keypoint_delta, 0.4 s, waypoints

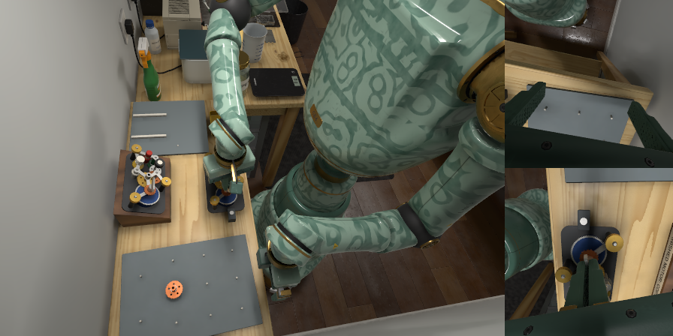R 10 633 353, 0 100 -1, -91 -1 -41, 3. L 120 639 148, 0 100 -1, 14 -1 -99, 110. Base. Camera 731, 10 84 54, 99 -12 0

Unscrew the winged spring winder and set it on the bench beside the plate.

R500499501533501506465501493 L500500500 B500500500
